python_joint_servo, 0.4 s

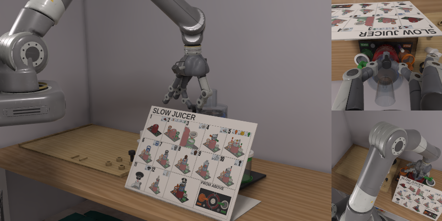R joints -25 33 -23 102 6 54 -139, 614 78 276, 4 4 -100, -45 89 2, 20, tips 0 -23 174, 30 110 169, 0 20 177, -30 115 165. Torso joints 978. Base. Camera 63 -1300 595, 30 93 -22, 95 -31 -2
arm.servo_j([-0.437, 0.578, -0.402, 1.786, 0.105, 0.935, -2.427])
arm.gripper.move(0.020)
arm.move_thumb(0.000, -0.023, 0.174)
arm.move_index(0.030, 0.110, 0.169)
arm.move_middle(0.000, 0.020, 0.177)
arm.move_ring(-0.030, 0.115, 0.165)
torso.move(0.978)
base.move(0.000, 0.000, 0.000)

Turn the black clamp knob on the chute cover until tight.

arm.servo_j([-0.474, 0.586, -0.447, 1.787, 0.135, 0.939, -2.240])
arm.gripper.move(0.005)
arm.move_thumb(0.000, 0.004, 0.162)
arm.move_index(0.030, 0.109, 0.170)
arm.move_middle(0.000, -0.020, 0.154)
arm.move_ring(-0.030, 0.103, 0.172)
